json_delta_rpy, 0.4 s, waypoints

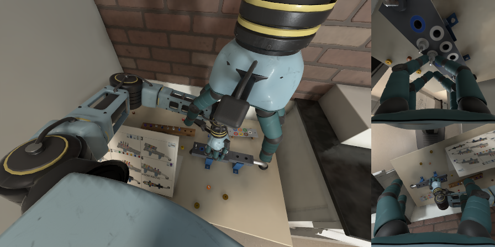R 264 41 1315, 0 0 -100, 0 100 0, 112, tips 19 -66 131, 19 66 131, -19 66 131, -19 -66 131. L 391 38 955, -14 -22 -97, 94 -35 -6, 9, tips 18 10 131, 19 -15 132, -19 -7 130, -19 7 131. Base. Camera 117 38 1496, 52 31 -80, 50 -86 0

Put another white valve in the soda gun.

{"right": {"position": {"x": 0.4, "y": 0.1, "z": 0.0}}, "left": {"position": {"x": 0.3, "y": -0.1, "z": -0.5}, "rotation": {"roll": -0.1, "pitch": 0.1, "yaw": 0.0}, "grip": 0.23, "thumb": {"thumb_x": 0.0, "thumb_y": 10.4, "thumb_z": 0.1}, "index": {"index_x": 0.0, "index_y": -5.7, "index_z": -1.0}, "middle": {"middle_x": 0.0, "middle_y": -9.2, "middle_z": 0.0}, "ring": {"ring_x": 0.0, "ring_y": 8.8, "ring_z": 0.0}}}
